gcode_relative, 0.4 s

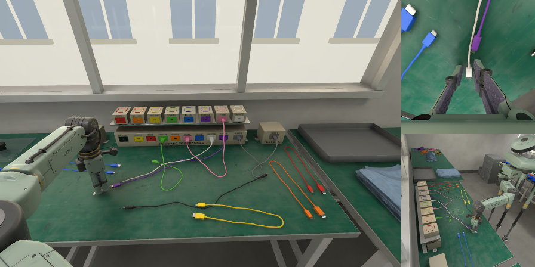R 616 503 28, -6 4 -100, -57 -82 0, 24. Base. Camera 243 22 566, 82 21 -54, 25 -97 0

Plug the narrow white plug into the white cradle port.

G91 G1 X-0.3 Y0.0 Z-8.1 A0.0 B0.1 C0.5 S23.9
